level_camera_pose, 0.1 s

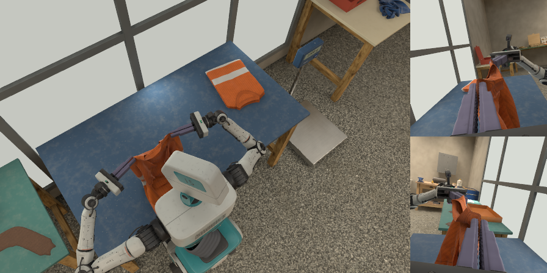R -123 1354 774, -92 0 -40, -40 -3 91, 4. L -305 1355 632, 62 0 79, 79 3 -62, 4. Base. Camera 1684, 2 87 49, 100 -3 0
R469839444408500460460497591004 L424839408562500579579503438004 B500500500

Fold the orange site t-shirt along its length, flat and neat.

R468840445408500460460500592000 L422840410562500579579501438005
